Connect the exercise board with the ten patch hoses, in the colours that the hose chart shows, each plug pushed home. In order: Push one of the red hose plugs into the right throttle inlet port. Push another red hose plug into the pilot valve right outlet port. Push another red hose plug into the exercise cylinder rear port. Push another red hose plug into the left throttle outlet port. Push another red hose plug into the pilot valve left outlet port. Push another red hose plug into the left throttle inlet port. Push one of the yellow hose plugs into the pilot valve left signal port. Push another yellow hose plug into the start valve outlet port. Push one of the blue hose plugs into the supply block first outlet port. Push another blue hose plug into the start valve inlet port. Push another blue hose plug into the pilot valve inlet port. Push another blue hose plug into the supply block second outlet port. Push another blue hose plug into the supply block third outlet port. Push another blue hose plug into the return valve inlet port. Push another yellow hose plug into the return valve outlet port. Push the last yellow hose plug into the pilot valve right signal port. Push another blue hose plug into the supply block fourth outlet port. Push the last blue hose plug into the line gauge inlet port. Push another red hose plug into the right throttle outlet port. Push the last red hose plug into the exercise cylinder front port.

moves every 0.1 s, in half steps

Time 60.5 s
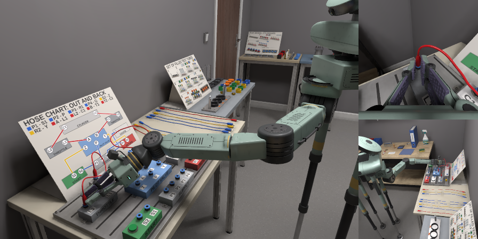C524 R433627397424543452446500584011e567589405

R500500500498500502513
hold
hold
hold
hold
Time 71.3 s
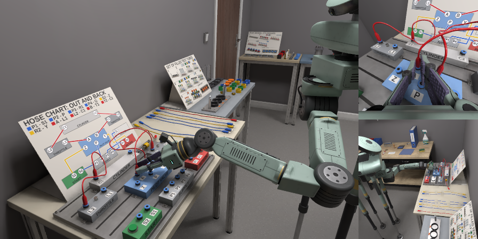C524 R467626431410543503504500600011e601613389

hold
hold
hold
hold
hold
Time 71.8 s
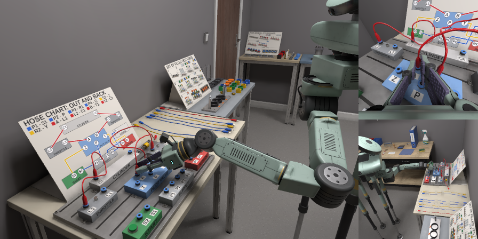C524 R467626431410543504504500600011e601614389

hold
hold
hold
hold
R500500500500500500500
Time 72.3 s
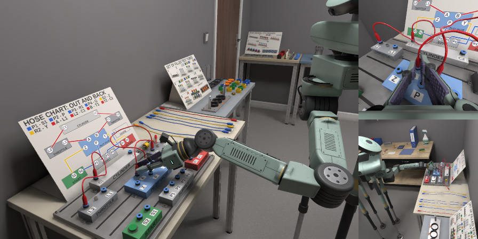C524 R467626431410543504504500600011e601614389

hold
hold
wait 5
R500500500500500500513
hold
hold
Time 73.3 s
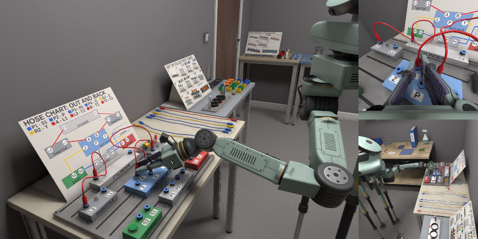C524 R466626431410544504504500600014e601613389

hold
hold
hold
R504496501
R518484500
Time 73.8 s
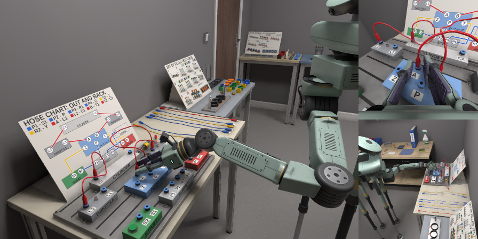C524 R467625431410544504504500600024e601613389

R537464497
R558438495500496498500
R571418502500490492500
R571406522500476480500
R560408545502464468500
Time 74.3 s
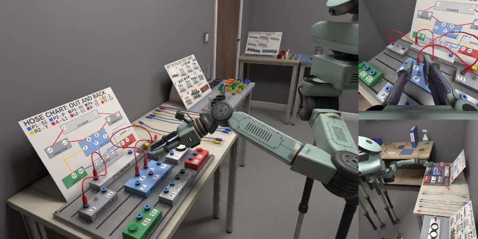C524 R483606433414551494492500600024e607601384

R535430578505458462500
R513452600508454459500
R494468611512452460500
R486478609514452462500e355410614
R483486607518452463500e382402623
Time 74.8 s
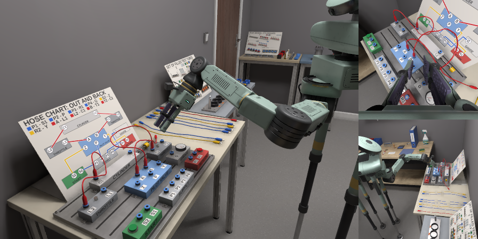C524 R485597456441576473458499591024e572575402

R482490602519452465500e408404624
R480492598523454468500e423440619
R479496594526456471500e435464613
R478502589528454473500e446480606
R476504589531454476500e451498600
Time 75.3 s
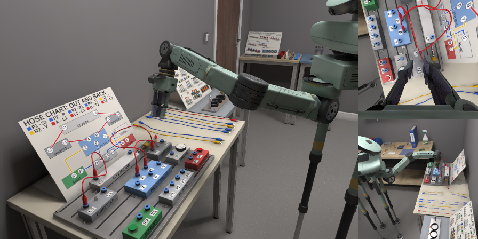C524 R479595481478594474424500565024e553559432

R476512589533454478500e457518591
R477522585535454480500e464528578
R478530581536454485500
R478540579539454489500
R481556574538456491500
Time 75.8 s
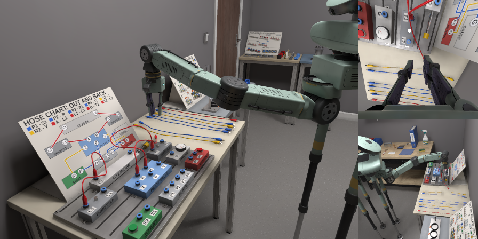C524 R473603505501600504403500524024e543567452

R482570568538454493500
R483586564539454498500e496574469
R486596558538456502500e498588457
R489594543530466502500
R494582531522478504500
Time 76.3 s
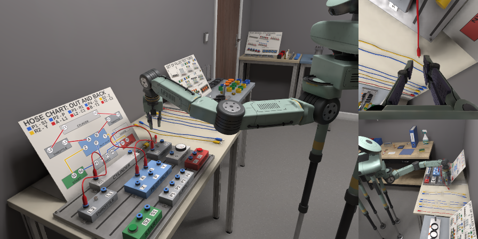C524 R470623519498595532400501491024e542586447

R497562516511490504500
R499544506
R498520500
R500508500500500500500
hold
hold
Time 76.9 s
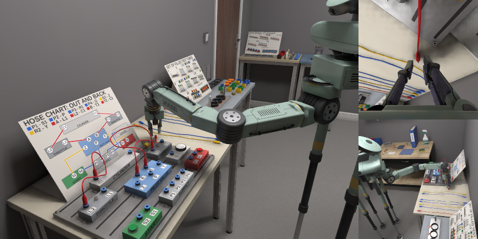C524 R470633521495593536401500486024e543594445

R500512498
R502522500498498500500
R502526500
R500522500
R500516500
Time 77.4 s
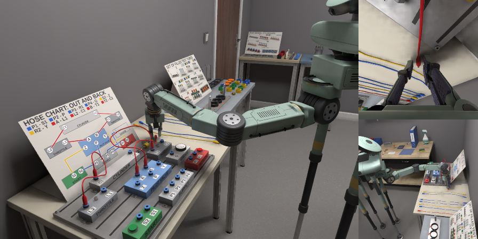C524 R470637521495593535401500485024e543597444

R500512500
hold
R500504500
hold
hold
R500504500500500500476
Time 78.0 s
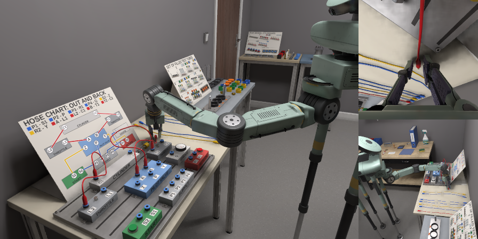C524 R470639521494593536401500485024e543597444

hold
hold
R502504500
hold
hold
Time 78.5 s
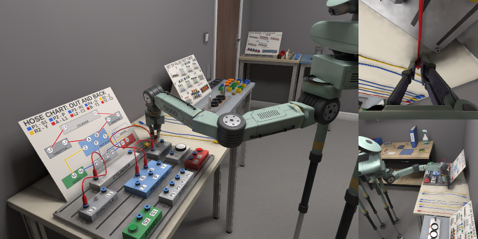C524 R470639521494593536401499485011e543597444

hold
hold
R502492500e498488500
R502472500e498478500
R498440491496504499500e494460509
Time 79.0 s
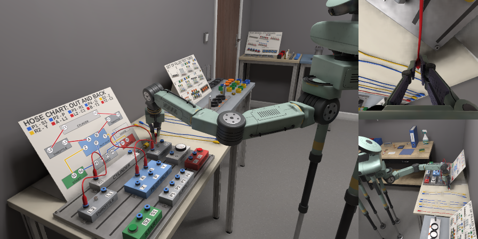C524 R470635521495593535401500485011e543595444

R494412476488512498500
R489392463478522498500
R485386450467532500500
R486386438461538502500e494394570
R485400430458540504500
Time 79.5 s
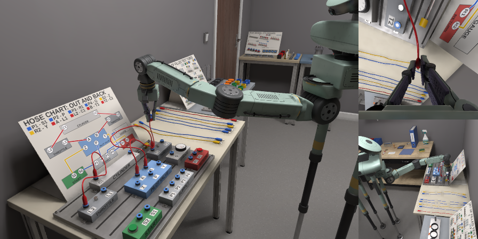C524 R467611511501599516400500506011e541575455

R483412419456542507500
R483432413455542509500
R482450405456542514500
R481466402460542515500e517468456
R482478398462542519500e520470429
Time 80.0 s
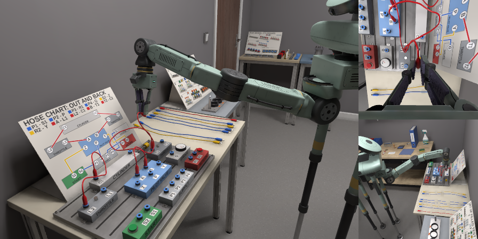C524 R463594488490598481410500543011e544561457

R482486396463542521500
R482494396465540524500
R481500392466540526500
R481504390470540529500e556494383
R482508388474542529500e569498379
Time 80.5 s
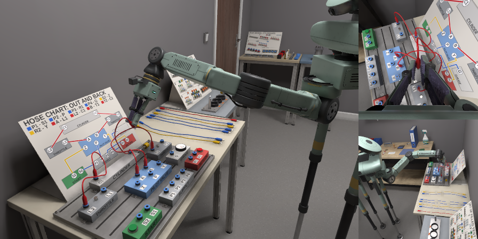C524 R457593458455580460434500575011e554558431

R480514386475542532500e577510381
R479522382479540535500e585528382
R477530379481540535500e590544387
R478540384485538534500e589558400
R479558392487536532500e582574414
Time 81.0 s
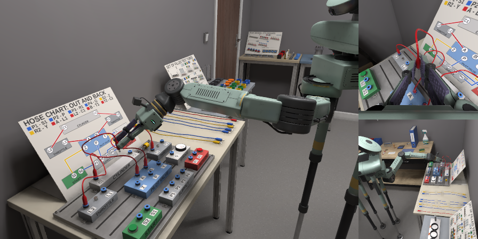C524 R452601428422555470464500593011e575566402

R478578404490532531500e573588431
R476584426493524523500
R470578445497512514500
R465558462
R464534478
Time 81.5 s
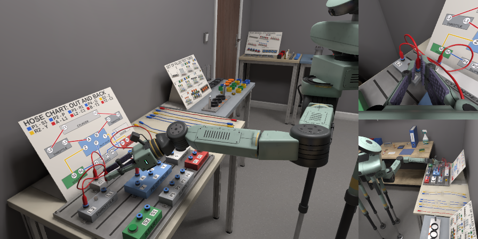C524 R445618412412543480478501598011e584584393

R471516490
hold
R496500499
R498500498500500500500
hold
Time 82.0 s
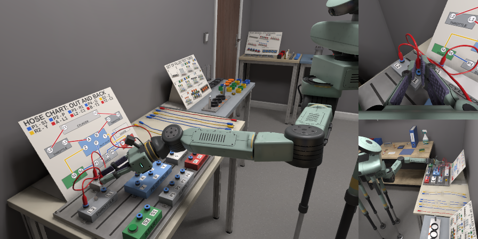C524 R442620411412543480478500598011e581585394

R500500500
hold
R502500500
R502504502500500498500
R504508503
R504508503501500496500
R502510502
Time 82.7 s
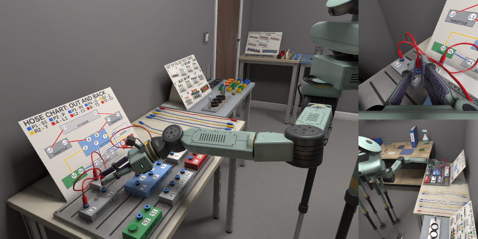C524 R443621412412544480478500598011e581585394

R496510501
R494516499
R498522498500500498500
R502526500501500494500
R500530498
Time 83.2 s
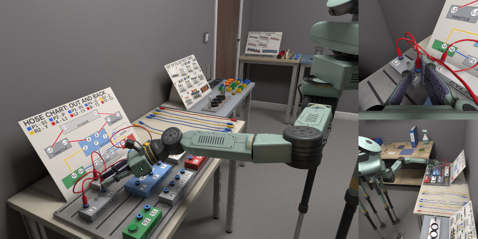C524 R442623412413544480478500598011e580587395

R502528498501500496500
R502530498500500502500
hold
R500526498504498491500
R498518498506498481500
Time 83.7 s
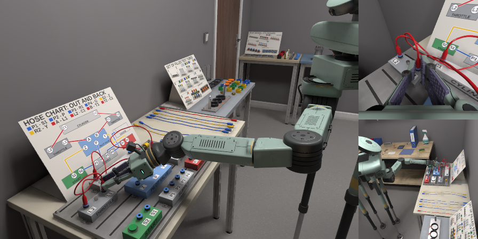C524 R442625412412543480478500598011e581589394

R496518497505500476500
hold
R498520498500498498500
R500516500498498508500e503516496
R502506500498500510500
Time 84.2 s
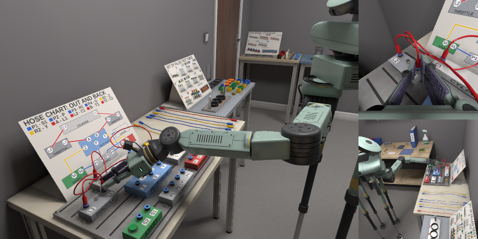C524 R442625412415549481478500598011e580585395

R500500500499500506500
R500498500
R500498500500500502500
hold
hold
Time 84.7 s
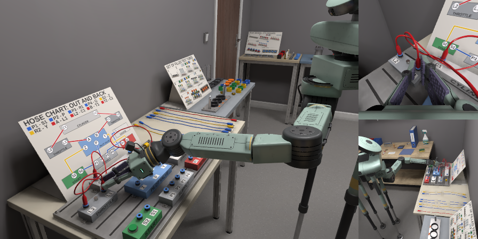C524 R442625412413545480478500598011e581586395

hold
R500498500500500500513
hold
hold
hold
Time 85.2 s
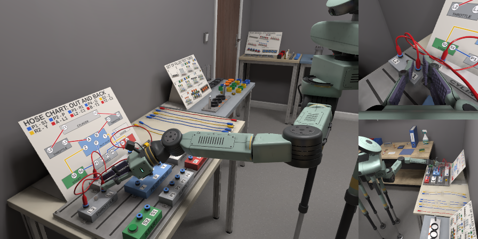C524 R442625412413545480478500598024e581586395

hold
hold
R508492502
R522478504
R537448507
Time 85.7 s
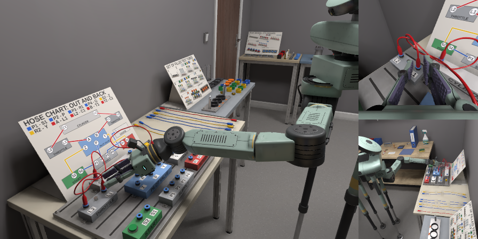C524 R445622412413545480478500598024e582585394

R547416511500502498500
R551392512504506491500
R551380508505510483500
R551378512507512475500e541392510
R555376523508514471500e531430508
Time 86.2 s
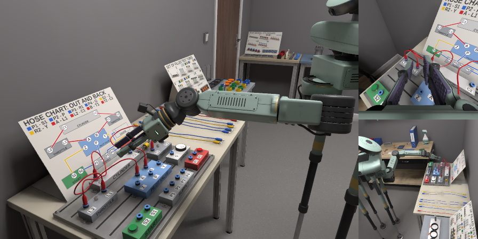C524 R459594415418556488484499599024e593562392

R565396544508516469500e518470504
R581416563507520465500e510484502
R594446582508522461500e498498502
R595474594506522458500e488492508
R594500600505522456500e473502511
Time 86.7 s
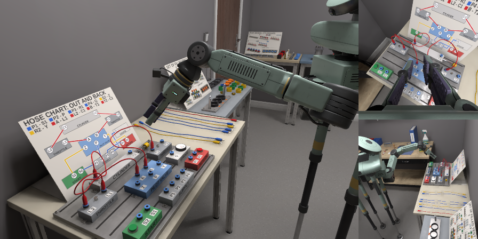C524 R481578434439579504501496600024e596557393

R593514606504524452500e460504516
R589524605504524452500e457498522
R589528607502524451500e455486530
R589532607500524451500e452484535
R587534605498524451500e445486540
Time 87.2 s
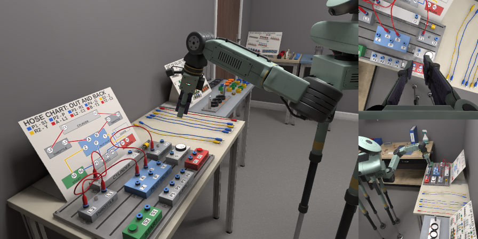C524 R504585461478597513519491598024e586556399

R585538605497524453500e440492545
R585542607495524452500e435500548
R583552604495522454500e433506552
R576558599492520458500e434512554
R573570592492520460500e434522556
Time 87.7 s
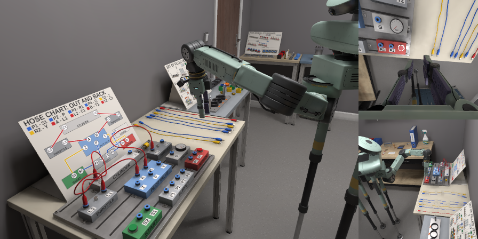C524 R523596485515598509532487594024e570555411

R567582585493520464500e434534556
R558594575492518468500e440532555
R548604565492514470500e447536553
R538604553493512476500e452546547
R527594538495508483500e462550535
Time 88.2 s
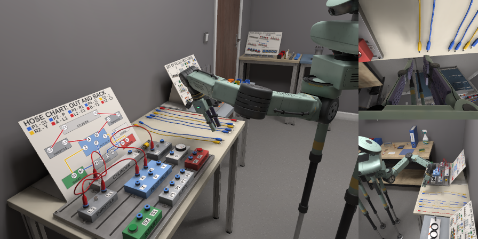C524 R538623504544590496542484589024e555565426

R518576522498506489500e475542522
R508554510
R504534503
R500514500
hold
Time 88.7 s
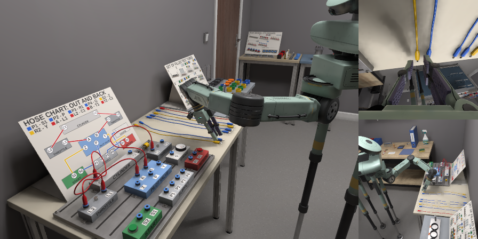C524 R540633506547588495543483589024e551572428

hold
R498508500500498502500
R496518501
R496524501500498500500
R498524500e498510502
R500522500e500504498
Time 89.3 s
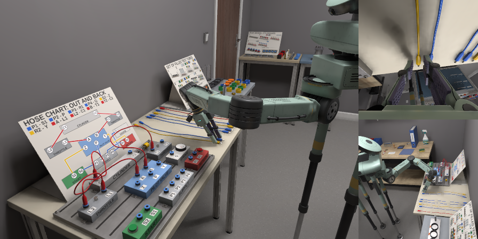C524 R539638506547588495542483589024e551574428

R500516500
hold
hold
R500504500500500500476
hold
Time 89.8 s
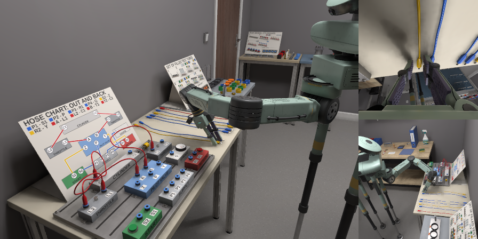C524 R539639506546588495542483589024e550575429

hold
hold
hold
hold
hold
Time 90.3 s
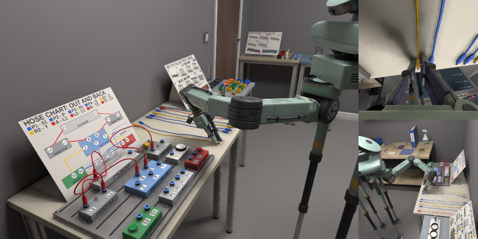C524 R539639506547588496542482589011e550575428

hold
R498500498
R499480496
R497454495500498502500
R491418486504496509500e522452480
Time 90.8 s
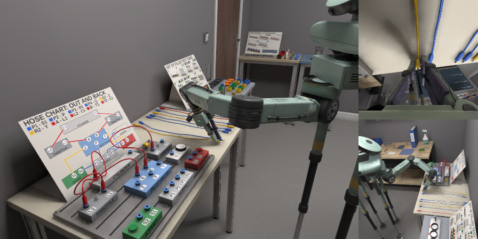C524 R539635506546589496541483589011e551573428

R485392475507492518500e540434463
R477376461509488526500e557426448
R473378454510484533500e566432444
R466376446511482537500e577436440
R463384442510482541500e571466443
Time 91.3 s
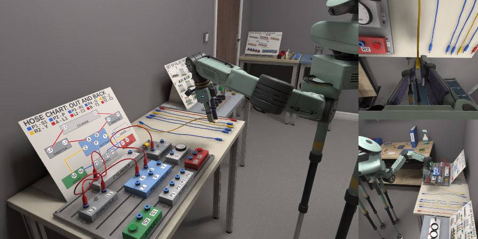C524 R533605496522597507535485592011e566555415

R453398429509480545500e567494438
R440412413509476549500e572500437
R429434398508476551500e580506434
R422454393506476554500e582514439
R416476389503476556500e581528441
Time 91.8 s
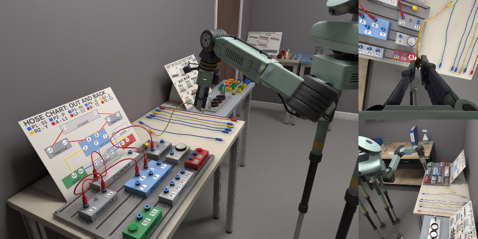C524 R517584473477596515522490597011e586556399

R415490385501474555500e576540444
R414504387501476555500e569552451
R412514387499476555500e564560456
R414530389496478552500e552568463
R415542393496478550500e543574470
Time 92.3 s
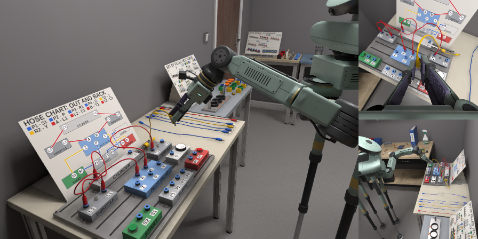C524 R495585444433574505503496600011e602569387

R423562405495480546500e531588476
R429582415494482542500
R442602433493484535500
R453612452494488529500
R458606467496492522500
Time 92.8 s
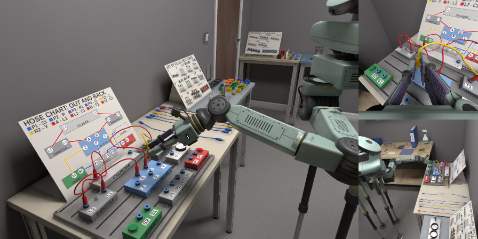C524 R478606423413548490489500599011e607594383

R458588475498496512500
R458558486
R465534493
R480516500
hold
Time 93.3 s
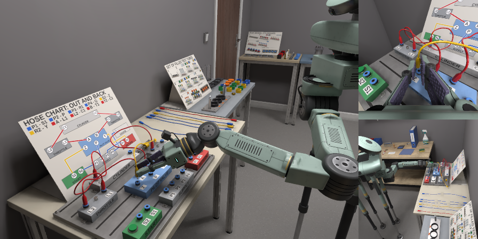C524 R469619419411543488487500599011e604604386

hold
hold
hold
hold
R502508502
R502514502
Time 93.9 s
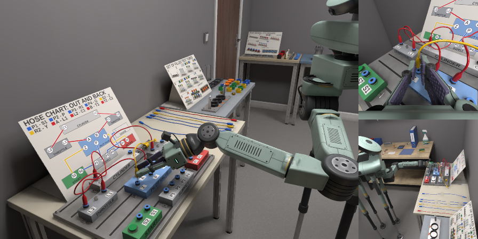C524 R469621420411543488487500599011e604605386

R498516502500500502500
R494514501
R496518499500500498500
R500522500501500496500
R500526500501500494500
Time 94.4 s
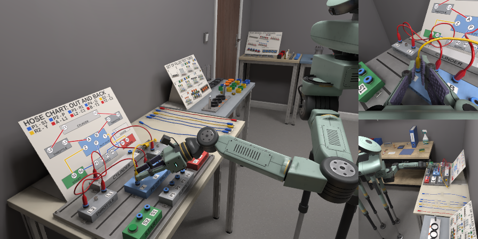C524 R468624420410543488487500599011e603607386

R500530500502498492500
R500528500501498494500
R500528500501500496500
R498526500502500490500
R496516499503500486500
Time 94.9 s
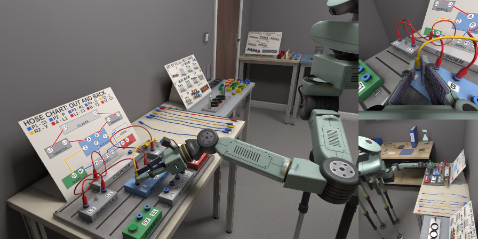C524 R468625420411544488487500599011e603608387

R498508500501500494500
R502500500499500506500
R502498500
R500498500500500502500
hold
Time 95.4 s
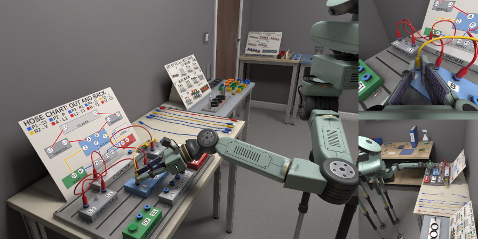C524 R468625420411543488487500599011e604608387

hold
hold
hold
hold
R500498500500500502513
